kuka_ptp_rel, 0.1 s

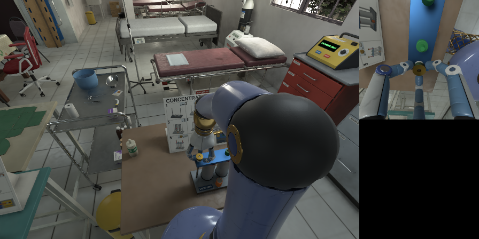R joints 125 -3 118 128 4 51 -166, 374 -33 199, -1 0 -100, -92 39 1, 31, tips 0 -23 145, 20 13 146, -20 12 146. Torso joints 581. Base. Camera 20 132 760, 71 -16 -69, -23 -97 0

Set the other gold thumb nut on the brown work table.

PTP_REL {A1 -0.18, A2 0.06, A3 -0.16, A4 -0.05, A5 -0.06, A6 0.08, A7 1.28}
GRIP(32.9)
SET_index({index_x 1.2, index_y 0.1, index_z 0.6})
SET_middle({middle_x -1.4, middle_y 0.8, middle_z 0.6})
